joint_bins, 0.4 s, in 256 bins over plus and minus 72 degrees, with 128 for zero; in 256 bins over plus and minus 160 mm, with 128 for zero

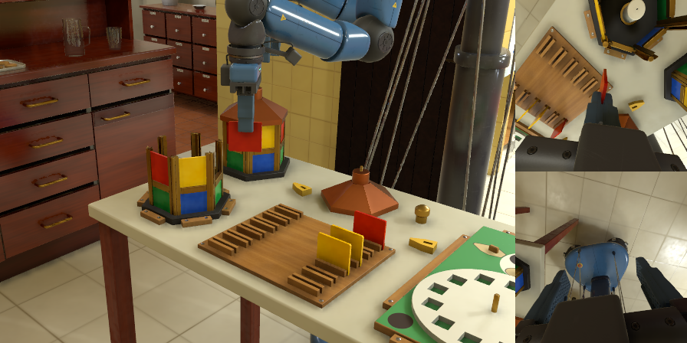R joints -17 7 107 0 -114 17, 449 -105 205, 0 0 -100, 0 -100 0, 94. L joints 51 4 108 0 -112 -39, 312 506 189, -1 1 -100, 22 -98 -1, 3. Torso joints 830. Base. Camera -33 1514 526, 28 -88 -38, -95 -31 1

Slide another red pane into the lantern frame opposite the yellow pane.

128 128 128 128 128 128 255 107 139 116 128 129 174 0 128 128 128 128
